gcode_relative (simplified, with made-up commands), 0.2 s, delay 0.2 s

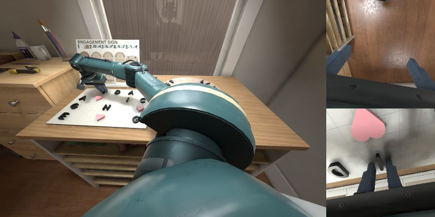R 598 -532 845, 9 -38 -92, 97 25 -1, 21. L 378 175 1136, 0 0 -100, 0 100 0, 110. Base. Head -72 40. Camera 56 -81 1197, 24 -73 -64, -95 -31 0

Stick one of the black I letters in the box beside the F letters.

T1 G91 G1 X0.0 Y0.0 Z0.0 A0.0 B0.0 C0.0 S0.0
